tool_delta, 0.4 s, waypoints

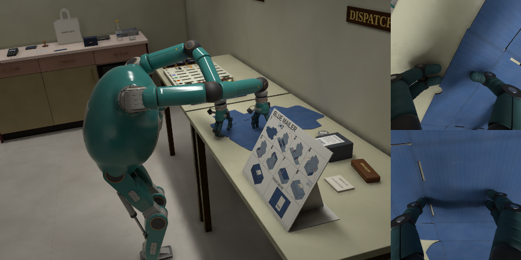R 268 858 1836, 3 100 -3, -48 4 88, 115, tips 0 -67 146, 12 65 147, -12 65 147. L 77 875 1859, 8 99 11, 60 -14 79, 47, tips 0 32 129, 12 -32 130, -12 -32 130. Base. Camera 879, -4 41 91, 100 9 0

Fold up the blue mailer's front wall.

R501502511504501499501t500500500i500503500m500501500 L497511506499500500499t500500501i500500502m500502502 B500500500
